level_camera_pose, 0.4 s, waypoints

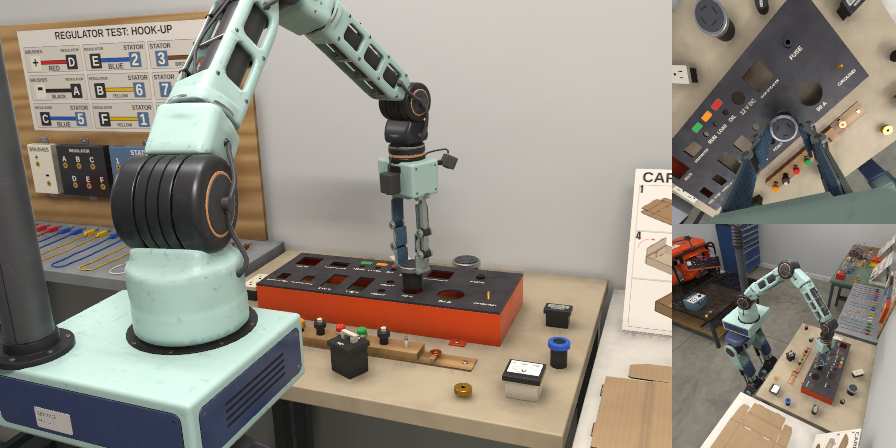R 109 434 1226, 1 100 0, 57 -1 -82, 45. Base. Camera 560, -2 28 96, 100 6 0
R527608557501600500557499418045 B500500500

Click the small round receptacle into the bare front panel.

R527611556501600500557499418034
